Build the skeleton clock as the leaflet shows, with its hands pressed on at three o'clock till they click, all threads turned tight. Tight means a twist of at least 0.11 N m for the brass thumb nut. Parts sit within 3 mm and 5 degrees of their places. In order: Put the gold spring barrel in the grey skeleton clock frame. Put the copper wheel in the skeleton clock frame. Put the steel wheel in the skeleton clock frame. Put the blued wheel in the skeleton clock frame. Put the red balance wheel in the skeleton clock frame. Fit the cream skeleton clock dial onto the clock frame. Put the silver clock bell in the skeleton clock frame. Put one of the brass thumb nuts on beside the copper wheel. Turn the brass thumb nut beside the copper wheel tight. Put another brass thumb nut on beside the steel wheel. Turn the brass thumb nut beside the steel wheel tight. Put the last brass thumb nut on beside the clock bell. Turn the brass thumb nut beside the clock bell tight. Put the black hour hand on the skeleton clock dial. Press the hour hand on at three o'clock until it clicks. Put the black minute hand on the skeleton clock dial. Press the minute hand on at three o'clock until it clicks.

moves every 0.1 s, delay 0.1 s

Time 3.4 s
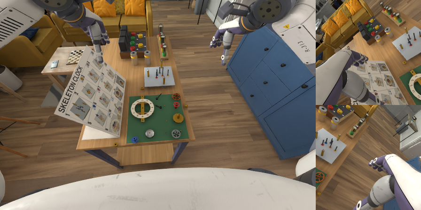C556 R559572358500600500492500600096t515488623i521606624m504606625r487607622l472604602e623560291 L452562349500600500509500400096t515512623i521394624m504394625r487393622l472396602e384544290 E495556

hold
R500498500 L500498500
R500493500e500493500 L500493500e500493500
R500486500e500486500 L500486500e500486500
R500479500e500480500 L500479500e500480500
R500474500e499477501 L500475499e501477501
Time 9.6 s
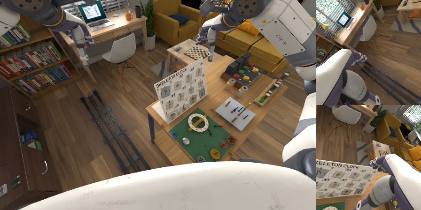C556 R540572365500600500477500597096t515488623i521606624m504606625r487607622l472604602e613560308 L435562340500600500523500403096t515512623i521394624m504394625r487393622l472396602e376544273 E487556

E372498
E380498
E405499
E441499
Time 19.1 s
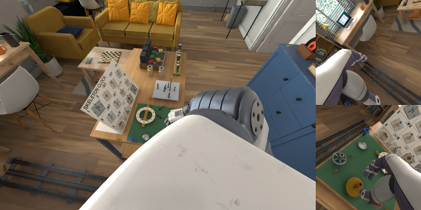C555 R524672329500600500400500499028t515526624i524568626m507568625r490541566l479539559e585615262 L381563276500600500578500438096t515512623i521394624m504394625r487393622l472396602e376544186 E448555

hold
hold
R500507500
R500514499
R500516499
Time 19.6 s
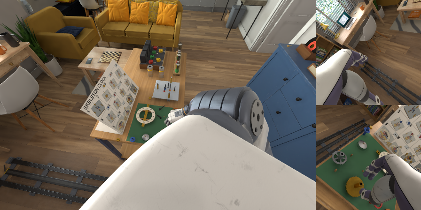C555 R524673329500600500400500499028t515526624i524568626m507568625r490541566l479539559e585615262 L381563276500600500578500438096t515512623i521394624m504394625r487393622l472396602e376544186 E448555

R500514499
R500511500
R500508500
R500505500
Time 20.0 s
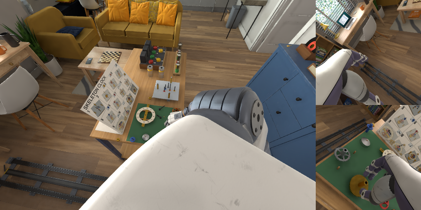C555 R524679329499600500400499498028t515526624i524568626m507568625r490541566l479539559e584617261 L381563276500600500578500438096t515512623i521394624m504394625r487393622l472396602e376544186 E448555

hold
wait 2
Rt500505500i500495500m500495500
hold
Rt500505500i500494500m500495500
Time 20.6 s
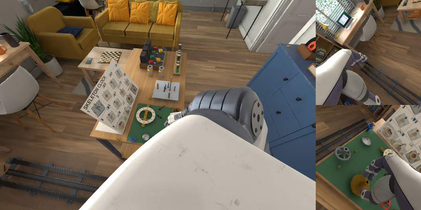C555 R524679329500600500400500499026t515526624i524567626m507567625r490541566l479539559e583617261 L381563276500600500578500438096t515512623i521394624m504394625r487393622l472396602e376544186 E448555

Rt500504500i500494500m500495500
Rt500504500i500494500m500495500
Rt500504500i500494500m500495500
Rt500504500i500494500m500495500
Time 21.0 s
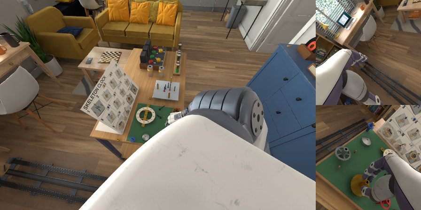C555 R524679329500600500400500499012t515533624i524559626m507560625r490541566l479539559e583617261 L381563276500600500578500438096t515512623i521394624m504394625r487393622l472396602e376544186 E448555

Rt500504500i500494500m500495500
Rt499500500i500498499m500497500
Rt500504499i499497499m499498499r500500499
Rt501509497i499496498m499497498r500500497l500500498
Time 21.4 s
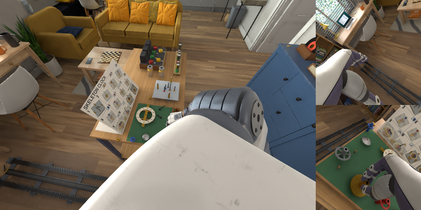C555 R524679329500600500400500499006t515534625i524554626m507556626r490541566l479539559e583617261 L381563276500600500578500438096t515512623i521394624m504394625r487393622l472396602e376544186 E448555

Rt501511496i499495498m499496497l500500497
R500499500t501511497i499494498m500495498r500500497
R500498500m500495498r500500497l501501497
R500495500i498494498r500500497
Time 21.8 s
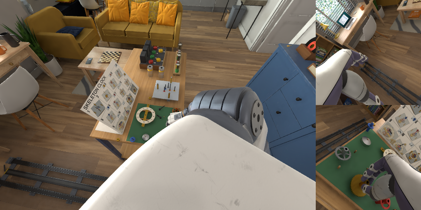C555 R524679329500600500400500499003t515537624i524554626m506555625r490540563l479539557e583617261 L381563276500600500578500438096t515512623i521394624m504394625r487393622l472396602e376544186 E448555

R500492500r500500497l501501498
R500489500r500500497l500500498
R500487500
R500484500r500501497l500500498
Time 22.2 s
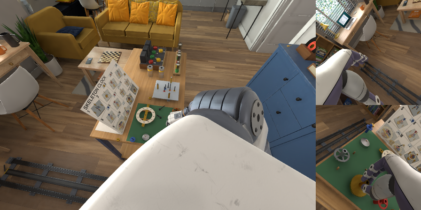C555 R524677329500600500400500499003t515536624i524554626m506555625r491540560l479540554e584616261 L381563276500600500578500438096t515512623i521394624m504394625r487393622l472396602e376544186 E448555

R500484500
R500487500
Rr499501499l500501499
hold
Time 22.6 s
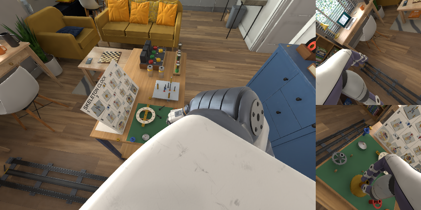C555 R524671329500600500400500499003t515536624i524554626m506555625r491541557l479540552e586615262 L381563276500600500578500438096t515512623i521394624m504394625r487393622l472396602e376544186 E448555

hold
R501485507500506500500r500501499l500501499e498502499
R502470516500511500500e498502502
R503466531500515500500
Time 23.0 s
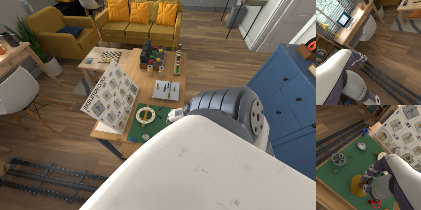C555 R524669330500600500400500501003t515536624i524554626m506555625r490542556l478541551e586615261 L381563276500600500578500438096t515512623i521394624m504394625r487393622l472396602e376544186 E448555

R504473543500517501500
R506481553501519501500
R506488556501518500500
R506492558501518500500
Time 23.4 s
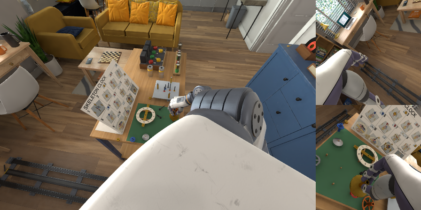C555 R526657345499600501403499524003t515536624i524554626m506555625r490543556l478542550e584617270 L381563276500600500578500438096t515512623i521394624m504394625r487393622l472396602e376544186 E448555

R506495557501518500500e485511535
R506497556501519500500
R506498556501519501500
R506499557501518501500
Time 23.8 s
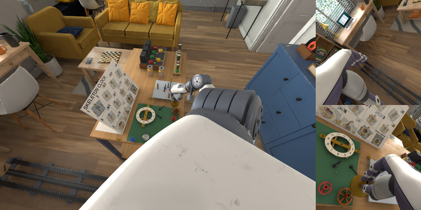C555 R528655369499600501412498548003t515536624i524554626m506555625r490543556l478542550e579621284 L381563276500600500578500438096t515512623i521394624m504394625r487393622l472396602e376544186 E448555

R507501557501518500500
R506501557501518500500
R506502556501518500500
R505503551501517500500
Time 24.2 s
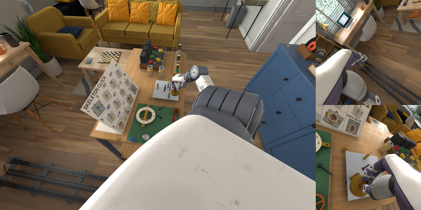C555 R531655392498600502427497569003t515536624i524554626m506555625r490543556l478542550e573622299 L381563276500600500578500438096t515512623i521394624m504394625r487393622l472396602e376544186 E448555

R504505544501515500500
R503507532501511500500
R502509519501506500500
R501507507501503500500
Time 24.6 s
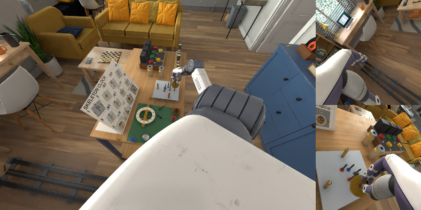C555 R533657410498600503443496582003t515536624i524554626m506555625r490543556l478542550e566621311 L381563276500600500578500438096t515512623i521394624m504394625r487393622l472396602e376544186 E448555

hold
hold
hold
R500500500
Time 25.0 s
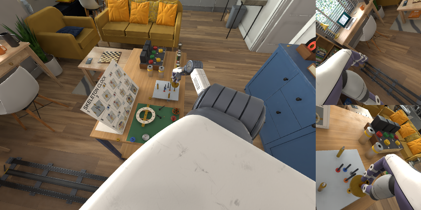C555 R533659412498600504445496584003t515536624i524554626m506555625r490543556l478542550e565621312 L381563276500600500578500438096t515512623i521394624m504394625r487393622l472396602e376544186 E448555

R500501500
R500502500
R501503499
R501503499
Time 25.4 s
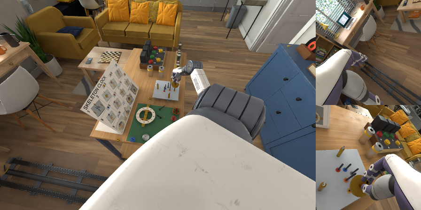C555 R533660412498600504445496584003t515536624i524554626m506555625r490543556l478542550e565621312 L381563276500600500578500438096t515512623i521394624m504394625r487393622l472396602e376544186 E448555

R501503499
R500504499
R500504499
R500504500
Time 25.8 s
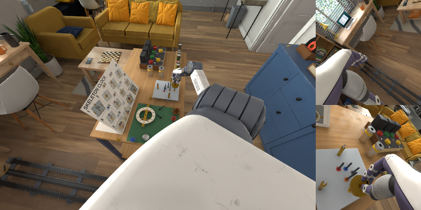C555 R533661412498600504445496584003t515536624i524554626m506555625r490543556l478542550e565622312 L381563276500600500578500438096t515512623i521394624m504394625r487393622l472396602e376544186 E448555

R500503500
hold
hold
hold
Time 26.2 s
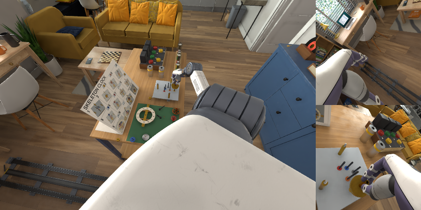C555 R533663412498600504445496584003t515536624i524554626m506555625r490543556l478542550e564622311 L381563276500600500578500438096t515512623i521394624m504394625r487393622l472396602e376544186 E448555

R500509500
R500520500
R500525500
R500521500e492504499
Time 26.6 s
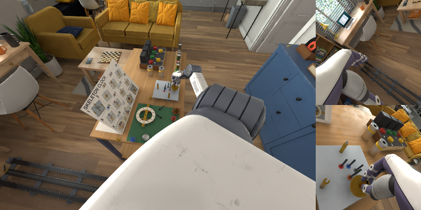C555 R533668412498600503445496584003t515536624i524554626m506555625r490543556l478542550e564622311 L381563276500600500578500438096t515512623i521394624m504394625r487393622l472396602e376544186 E448555

R500516500e493504500
R500511500500500500500
R500506500
hold
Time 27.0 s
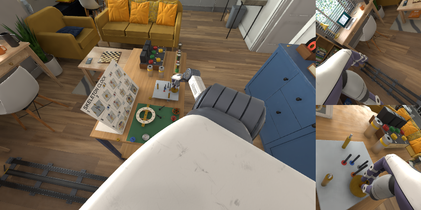C555 R533674412498600503445496584003t515536624i524554626m506555625r490543556l478542550e561624311 L381563276500600500578500438096t515512623i521394624m504394625r487393622l472396602e376544186 E448555

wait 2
Rt500505498i499497499m500498499
Rt500499500i500499500m500499500
Rt500498500i500502500m500502500
Rt500496500i500504500m500504500
Rt500490500i501513500m500512500r500499502l500499501
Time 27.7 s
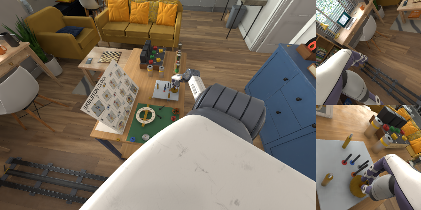C555 R533674412498600503445496584006t515534625i524554626m506555626r490543556l478542550e561624311 L381563276500600500578500438096t515512623i521394624m504394625r487393622l472396602e376544186 E448555

Rt500490500i500514500m500513500r500497503l500498505
Rt500494500i500510500m500509500r500498506l500499504
Ri499503500m500503500r500499504l501498504
Rr500500503l501499504
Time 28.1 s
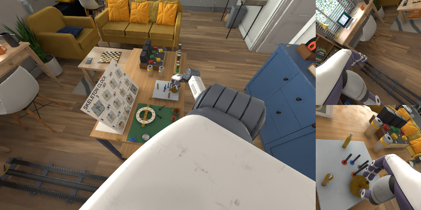C555 R533674412498600503445496584029t515525625i524568626m506568625r490540559l478540554e561624311 L381563276500600500578500438096t515512623i521394624m504394625r487393622l472396602e376544186 E448555

Rr500500502l501499504
R500499500r500500502
Rr500500502
R500499500r500500502l500500501
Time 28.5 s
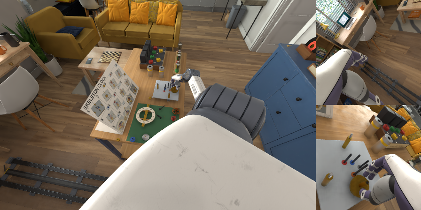C555 R533674412498600503445496584029t515525624i524568626m506569625r490540563l479539559e561624311 L381563276500600500578500438096t515512623i521394624m504394625r487393622l472396602e376544186 E448555

Rr500500502
R500493500
R500481499
R500474488499502500500
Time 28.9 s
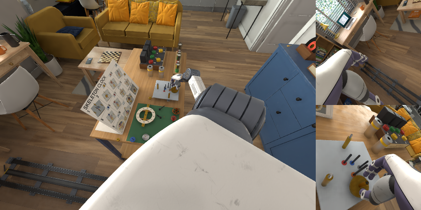C555 R533673412498600503445496584029t515525624i524568626m506569625r490540566l479539560e561623311 L381563276500600500578500438096t515512623i521394624m504394625r487393622l472396602e376544186 E448555

R500475470499504500500
R499483453499506500500
R499490445499507499500
R499496443499507499500e501512446
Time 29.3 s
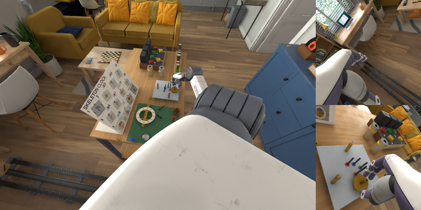C555 R533664401498600503449497586029t515525624i524568626m506569625r490540566l479539560e565625301 L381563276500600500578500438096t515512623i521394624m504394625r487393622l472396602e376544186 E448555

R499500443499506500500e498510445
R499506445498506500500e505502445
R500512446498507500500e519491449
R500518455499506500500e527484460
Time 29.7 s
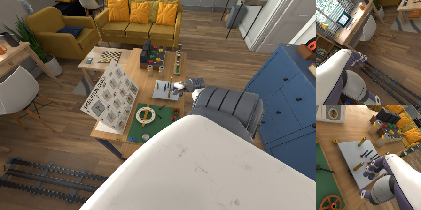C555 R533663378499600502458498591029t515525624i524568626m506569625r490540566l479539560e566629279 L381563276500600500578500438096t515512623i521394624m504394625r487393622l472396602e376544186 E448555

R500524469499505500500e525485475
R499521483499503500500e516489489
R499512494e508495497
R499504499
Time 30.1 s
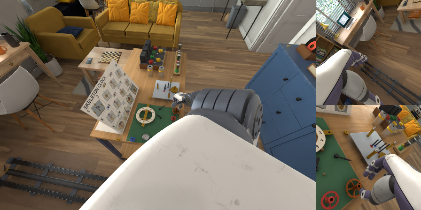C555 R533671365500600501465499594029t515525624i524568626m506569625r490540566l479539560e575624267 L380562276500600500578500438096t515512623i521394624m504394625r487393622l472396602e376544187 E448555

hold
hold
R500507500e505496503
R500514500e510494505
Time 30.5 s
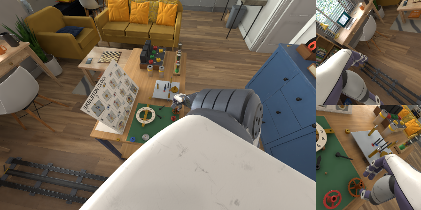C555 R533672364500600501465499594029t515525624i524568626m506569625r490540566l479539560e576623267 L381563276500600500578500438096t515512623i521394624m504394625r487393622l472396602e376544186 E448555

R501517500e508495504
R501515500
R500511500
R500508499
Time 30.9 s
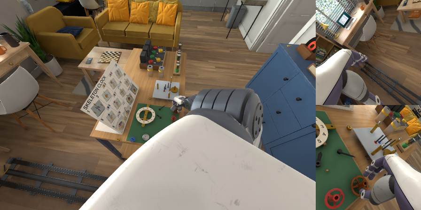C555 R533678364500600500465500594029t515525624i524568626m506569625r490540566l479539560e578622268 L381563276500600500578500438096t515512623i521394624m504394625r487393622l472396602e376544186 E448555

R500505499
R500502500
hold
hold
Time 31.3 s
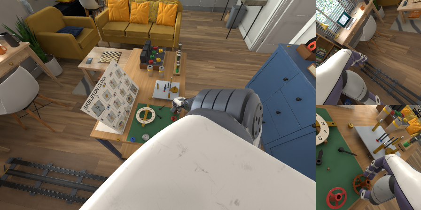C555 R533680364500600501465499594029t515525624i524568626m506569625r490540566l479539560e578622268 L381563276500600500578500438096t515512623i521394624m504394625r487393622l472396602e376544186 E448555

hold
Rt500506500i500493500m500495500
hold
Rt500505500i500493500m500495500
Rt500505500i500493500m500494500
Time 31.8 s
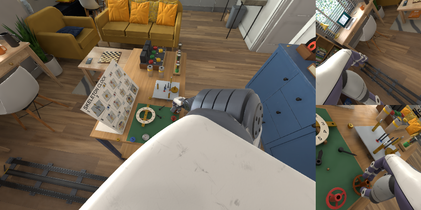C555 R533680364500600501465499594019t515530625i524562626m506564625r490540566l479539560e578622268 L381563276500600500578500438096t515512623i521394624m504394625r487393622l472396602e376544186 E448555

Rt500505500i500493500m500495500
Rt500505500i500493499m500494500
Rt500505500i500493499m500494500
Rt500500499i500498500m500494500
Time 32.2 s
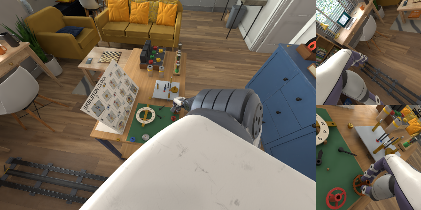C555 R533680364500600501465499594007t515535625i524554626m506558626r490540566l479539560e578622268 L381563276500600500578500438096t515512623i521394624m504394625r487393622l472396602e376544186 E448555

Rt500502499i500498499m500499499
Rt500508498i499497499m500498498r500500499l500500499
Rt501513497i499496498m500497498r500500497l501500497
Rm500496498
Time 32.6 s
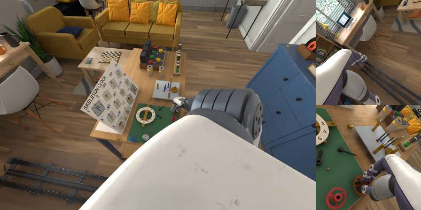C555 R533680364500600501465499594004t515536624i524553626m506556625r490540565l479539559e578622268 L381563276500600500578500438096t515512623i521394624m504394625r487393622l472396602e376544186 E448555

R500499500i498494498m499494498r500500497l501501497
R500498500m499494497r500500497l501500497
R500495500r500500497l500500498
R500492500t501511496r500500497l500500498
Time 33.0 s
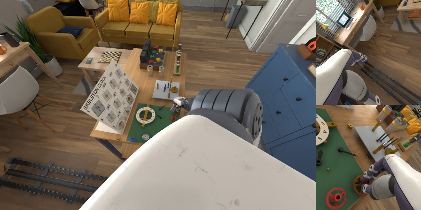C555 R533680364500600501465499594003t515537624i524553626m506556625r490540561l479539555e578622268 L381563276500600500578500438096t515512623i521394624m504394625r487393622l472396602e376544186 E448555

R500489500i499493497m500495498r500501497l500500498
R500487500l500501498
R500485500
R500484500m500494497r499501499l500501499
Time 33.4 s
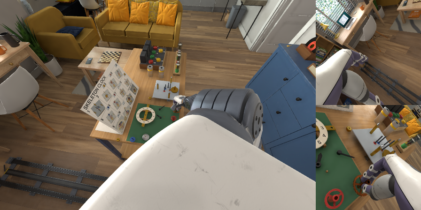C555 R533675364500600501465499594001t515537624i524551625m506556626r491540558l479540553e579621268 L381563276500600500578500438096t515512623i521394624m504394625r487393622l472396602e376544186 E448555

R500487500
hold
Rt500510497i498496499r500501499l500501499
hold
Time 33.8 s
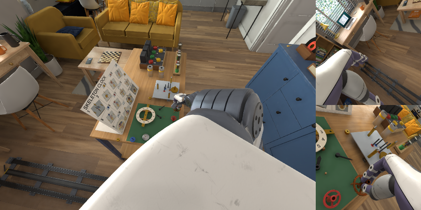C555 R533671364500600501465499594001t516538624i524551625m506556625r490541557l478541552e580621268 L381563276500600500578500438096t515512623i521394624m504394625r487393622l472396602e376544186 E448555

hold
R500484502500506500500i498495498r500501499
R499467506501512499500
R496457516502516499500
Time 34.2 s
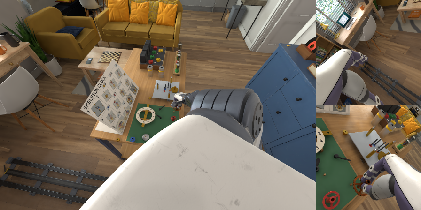C555 R533667364500600501469499595001t516538624i524552625m506556625r490542556l478541551e579621268 L380563276500600500578500438096t515512623i521394624m504394625r487393622l472396602e376544186 E448555

R494459526501518499500
R493467538501519499500
R492477546502519499500
R491487550502519499500
